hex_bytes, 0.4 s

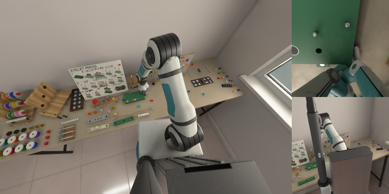R -22 820 514, 3 100 4, 59 -5 81, 21, tips 0 31 90, -17 8 108, 8 10 147, -7 10 147, 4 2 127. Base. Camera 837, 0 88 48, 100 0 0

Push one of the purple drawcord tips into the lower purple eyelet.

88682D811810816762E128008008008008008008008008008008008008097FD7F2800800800
